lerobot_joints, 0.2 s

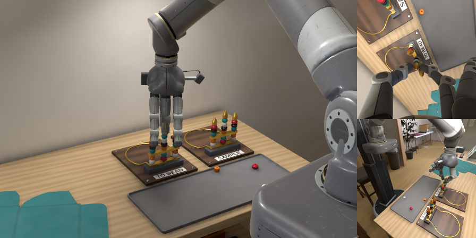R joints 18 54 13 75 -30 62 -162, 716 -124 146, 0 0 -100, -79 61 0, 16, tips 0 -21 176, 30 123 159, 0 19 178, -30 125 157. Torso joints 845. Camera -307 724 782, 68 -60 -42, -65 -76 3
{"j1.pos": 18.4, "j2.pos": 53.6, "j3.pos": 12.8, "j4.pos": 74.9, "j5.pos": -29.7, "j6.pos": 62.0, "j7.pos": -162.1, "grip.pos": 11, "thumb_x.pos": 0.0, "thumb_y.pos": -21.0, "thumb_z.pos": 175.7, "index_x.pos": 30.3, "index_y.pos": 122.7, "index_z.pos": 158.9, "middle_x.pos": 0.0, "middle_y.pos": 18.5, "middle_z.pos": 177.9, "ring_x.pos": -30.3, "ring_y.pos": 124.6, "ring_z.pos": 157.1, "t1.pos": 844.9}

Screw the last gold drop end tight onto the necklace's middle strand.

{"j1.pos": 18.4, "j2.pos": 53.6, "j3.pos": 12.8, "j4.pos": 74.9, "j5.pos": -29.7, "j6.pos": 62.0, "j7.pos": -162.0, "grip.pos": 0, "thumb_x.pos": 0.0, "thumb_y.pos": -15.2, "thumb_z.pos": 175.7, "index_x.pos": 30.3, "index_y.pos": 124.9, "index_z.pos": 156.7, "middle_x.pos": 0.0, "middle_y.pos": 12.7, "middle_z.pos": 178.0, "ring_x.pos": -30.3, "ring_y.pos": 124.2, "ring_z.pos": 157.5, "t1.pos": 844.9}
